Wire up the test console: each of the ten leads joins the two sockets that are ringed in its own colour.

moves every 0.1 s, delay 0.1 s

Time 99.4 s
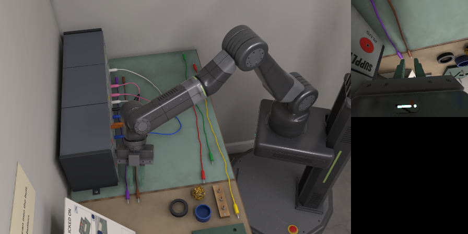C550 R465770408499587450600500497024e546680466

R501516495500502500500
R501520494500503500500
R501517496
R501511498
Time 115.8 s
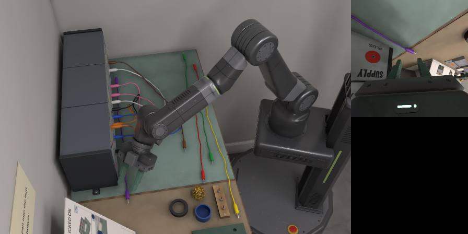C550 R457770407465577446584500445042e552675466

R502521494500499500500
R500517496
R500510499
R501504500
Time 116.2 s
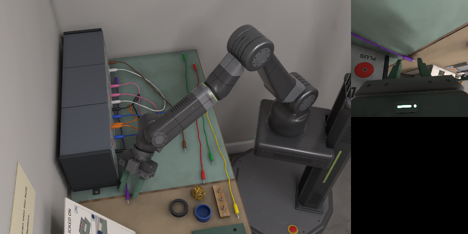C550 R457778404465577446584500446042e549678464

hold
hold
R501499501500500500460
R501499501500500500460
R501499501500500500460
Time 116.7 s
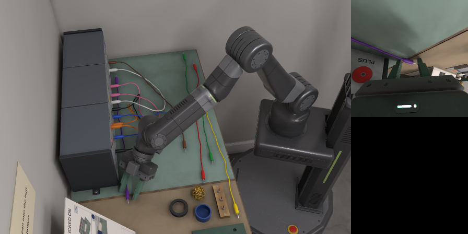C550 R457780404466577446584500446042e548679463

R501499501500500501466
hold
R501500500
hold
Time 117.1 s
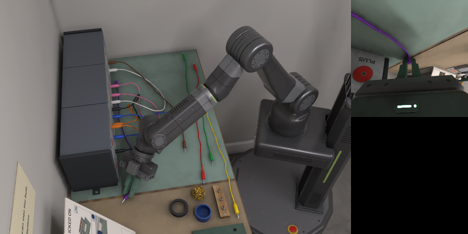C550 R457779405465576446584500446011e548679463

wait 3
R504489496
R508476492
R511464489
R513458487
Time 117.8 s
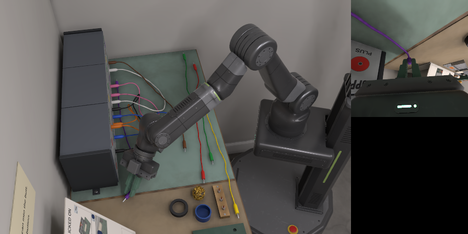C550 R459773402465577446584500446011e551677464

R516456486
R520456486500498500500
R528456487500496500500
R536457488500494500500
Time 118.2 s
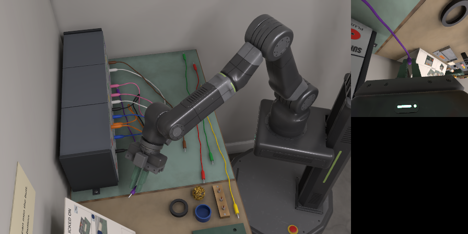C550 R467754396466577446585500447011e561670465

R545460490500491500500
R552464492500489499500
R557466493500487499500
R561468493500486500500
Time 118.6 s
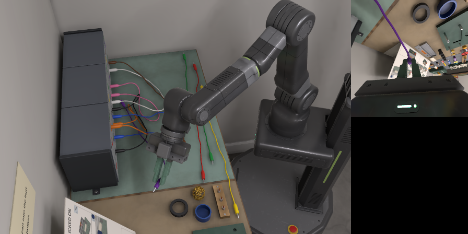C550 R487738392474577442591500459011e575663472

R562468494499486500500
R562468493499486499500
R560466491500486499500
R558463489500487500500
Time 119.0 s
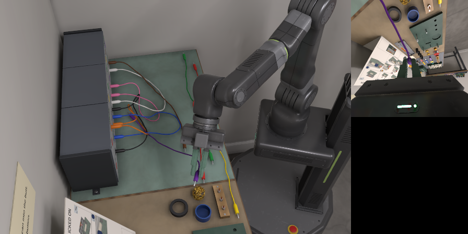C550 R513724389486576437598500479011e591657481

R555460486500488500500
R552458484500488500500
R548456481500489499500
R544455480500490499500
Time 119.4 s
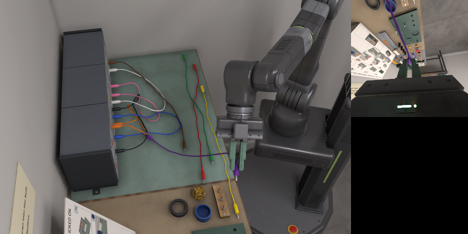C550 R537706382497577436600501497011e600655489

R536463483500492500500
R526474488499495500500
R513486495499497499500
hold
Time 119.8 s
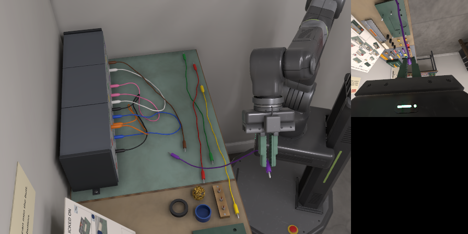C550 R551692375504577436600500506011e602655489

R500499501
hold
hold
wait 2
R498499504500501500500
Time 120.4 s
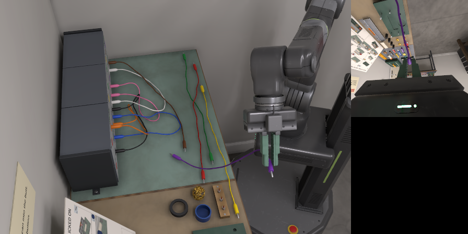C550 R551692375505577436600500507011e602655489

R490497518501505500500
R481494534502510500500
R473491550504515500500
R468490558505518500500
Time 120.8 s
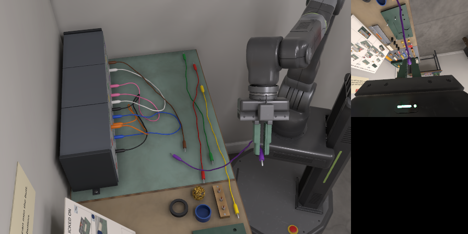C550 R546690385498578437600500497011e604654493

R466490561505519500500
R466491562505519499500
R466493563504518499500
R465494563504518499500
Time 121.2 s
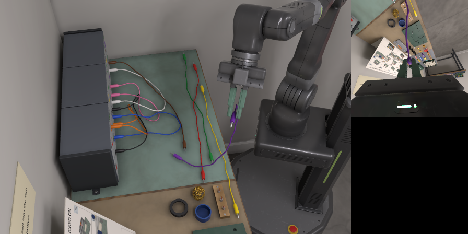C550 R531686411483582445595499470011e609654502

R465497562503517499500
R465500562502516500500
R465504562501515500500
R466507561501515500500
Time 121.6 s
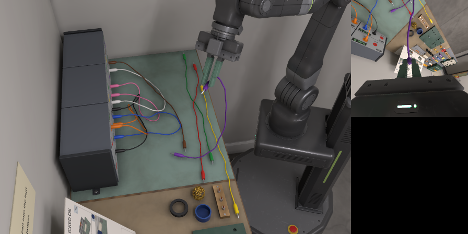C550 R514686441470584454584499445011e615654505

R465510561501514500500
R465512561500513501500
R465513560499512501500
R465513560500512502500
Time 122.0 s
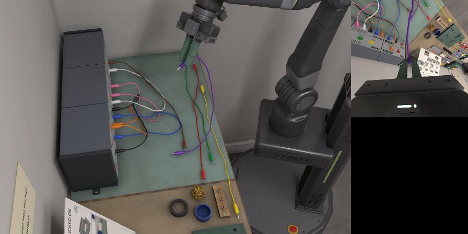C550 R501690464463583459573499432011e614654502

R465514560500512502500
R465514560500512501500
R465515560500513501500
R466517559500513501500
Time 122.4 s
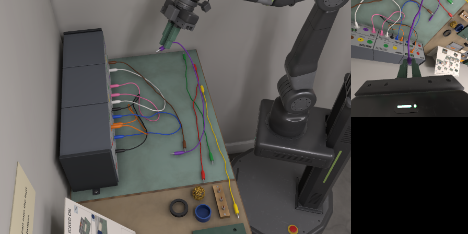C550 R486696489455582466560500420011e606654500

R467524556499512502500
R469532552499512502500
R472541544500512502500
R476548537500511502500
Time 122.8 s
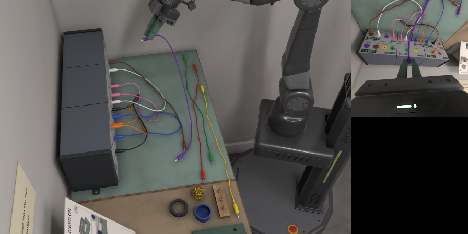C550 R472707513448581473544499410011e593655501

R480554529500510502500
R483558523500510502500
R485559518500509502500
R486559516500508502500
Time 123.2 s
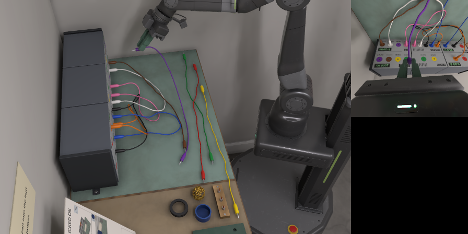C550 R462734525442579482529500404011e579658505

R486556515500508502500
R486553514500507502500
R484547511500506502500
R481541508500505502500
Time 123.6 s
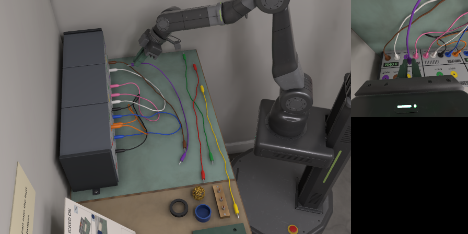C550 R456755531438578487520500402011e569661508

R476531503500503501500
R473522499500502500500
R477514497
R484508497
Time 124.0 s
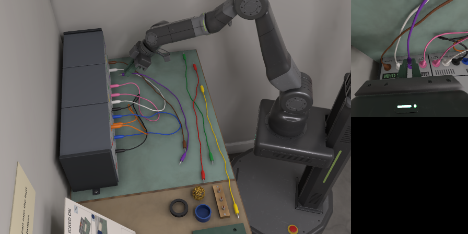C550 R445768532437577490516500401011e555668510

R492503499500500501500
hold
hold
hold
hold
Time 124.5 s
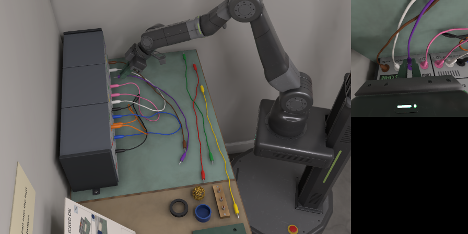C550 R442770531437577490516500401011e551671510

R501499499
hold
R501499499
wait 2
R495499498
R489499496
R487499496
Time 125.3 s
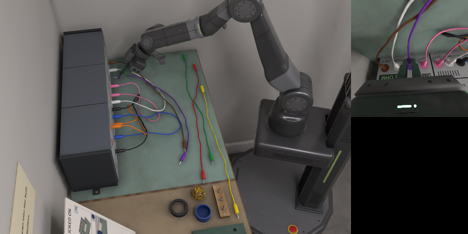C550 R441770531437577490516500401011e550671510

R487499497
R483500497
R479501497
R483501497
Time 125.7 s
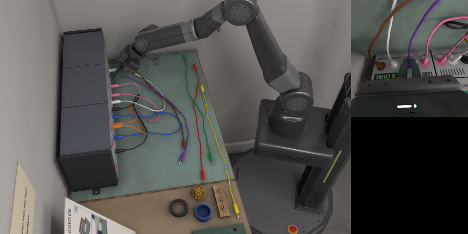C550 R435770530437577490516500401011e546674509

hold
hold
hold
R491500498
R489500498
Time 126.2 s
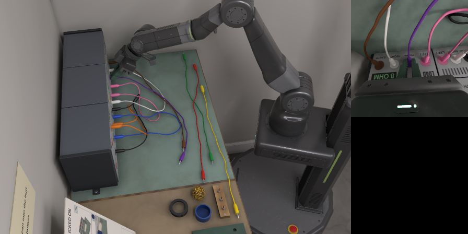C550 R433770529438578490516500401011e544675509

hold
hold
hold
R496499499
R499499499500500503510
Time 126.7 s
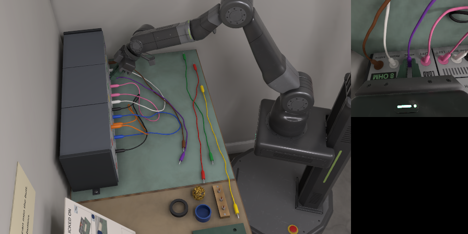C550 R433770529438578490516500401011e543675509

R500499499
R500499499
hold
hold
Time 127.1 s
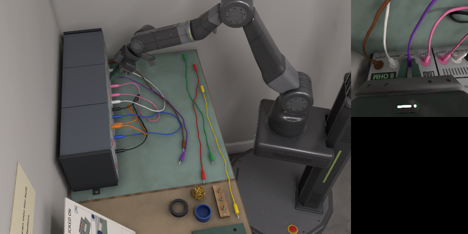C550 R432770529437577490516500401018e544675509

hold
hold
hold
R504500499
R507500500500500500480
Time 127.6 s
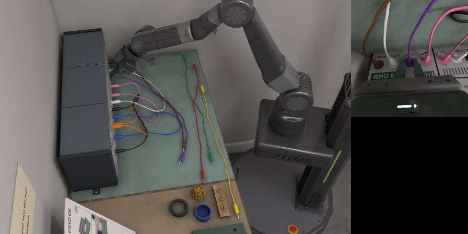C550 R433770529437577490516500401021e544675509

R507500501
hold
hold
hold
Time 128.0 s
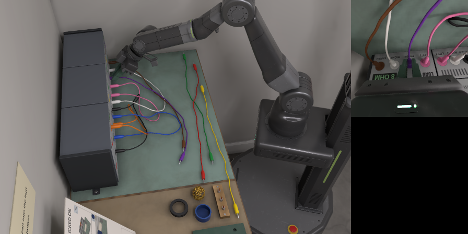C550 R434770529437577490516500401011e545674509

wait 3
R493500498
R486501497
R485502497
hold
